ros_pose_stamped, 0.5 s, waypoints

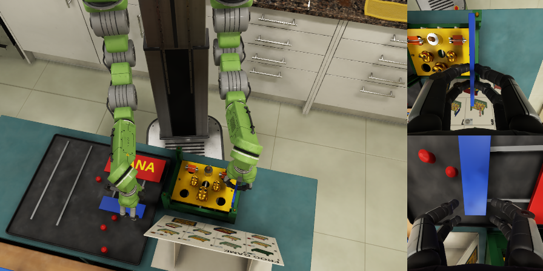R 568 -164 56, 5 -1 -100, -97 25 -5, 58, tips 18 -37 146, 18 37 147, -18 37 146, -18 -37 146. L 546 214 192, -5 0 -100, 30 95 -1, 1, tips 19 3 144, 18 -14 145, -18 -14 145, -18 3 145. Base. Camera 1045 76 1363, -51 2 -86, 4 100 0
right_pose: {position: {x: 0.5680, y: -0.1644, z: 0.0561}, orientation: {x: -0.613, y: 0.790, z: -0.019, w: 0.016}}
right_gripper: {position: 0.0581}
right_thumb: {thumb_x: 0.0181, thumb_y: -0.0371, thumb_z: 0.1463}
right_index: {index_x: 0.0184, index_y: 0.0370, index_z: 0.1466}
right_middle: {middle_x: -0.0184, middle_y: 0.0368, middle_z: 0.1464}
right_ring: {ring_x: -0.0184, ring_y: -0.0370, ring_z: 0.1464}
left_pose: {position: {x: 0.5463, y: 0.2136, z: 0.1922}, orientation: {x: -0.150, y: -0.988, z: 0.003, w: 0.024}}
left_gripper: {position: 0.0011}
left_thumb: {thumb_x: 0.0185, thumb_y: 0.0028, thumb_z: 0.1441}
left_index: {index_x: 0.0184, index_y: -0.0143, index_z: 0.1450}
left_middle: {middle_x: -0.0184, middle_y: -0.0138, middle_z: 0.1452}
left_ring: {ring_x: -0.0184, ring_y: 0.0033, ring_z: 0.1448}
base: {forward: 0.0000, left: 0.0000, turn_left: 0.000}

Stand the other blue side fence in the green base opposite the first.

right_pose: {position: {x: 0.5676, y: -0.1687, z: 0.0469}, orientation: {x: -0.609, y: 0.793, z: 0.001, w: -0.002}}
right_gripper: {position: 0.0580}
right_thumb: {thumb_x: 0.0181, thumb_y: -0.0372, thumb_z: 0.1463}
right_index: {index_x: 0.0184, index_y: 0.0369, index_z: 0.1469}
right_middle: {middle_x: -0.0184, middle_y: 0.0368, middle_z: 0.1467}
right_ring: {ring_x: -0.0184, ring_y: -0.0366, ring_z: 0.1467}
left_pose: {position: {x: 0.5424, y: 0.2220, z: 0.1823}, orientation: {x: -0.132, y: -0.991, z: -0.002, w: 0.022}}
left_gripper: {position: 0.0000}
left_thumb: {thumb_x: 0.0185, thumb_y: -0.0212, thumb_z: 0.1280}
left_index: {index_x: 0.0184, index_y: 0.0258, index_z: 0.1186}
left_middle: {middle_x: -0.0184, middle_y: 0.0261, middle_z: 0.1182}
left_ring: {ring_x: -0.0184, ring_y: -0.0337, ring_z: 0.1149}
base: {forward: 0.0001, left: 0.0001, turn_left: 0.000}
